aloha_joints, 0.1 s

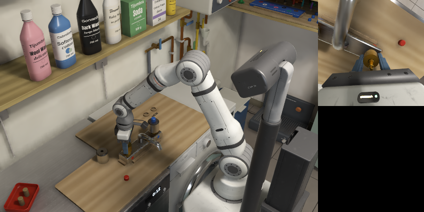R joints -17 23 114 0 43 166, 509 137 83, -1 0 -100, -52 85 0, 41. Torso joints 480. Base. Camera -306 886 1147, 51 -61 -61, -77 -64 0
[-0.296, 0.406, 1.990, -0.004, 0.753, 2.892, 0.38, 0.480, 0.000, 0.000, 0.000]

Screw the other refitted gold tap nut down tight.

[-0.296, 0.407, 1.990, -0.004, 0.753, 2.892, 0.51, 0.480, 0.000, 0.000, 0.000]
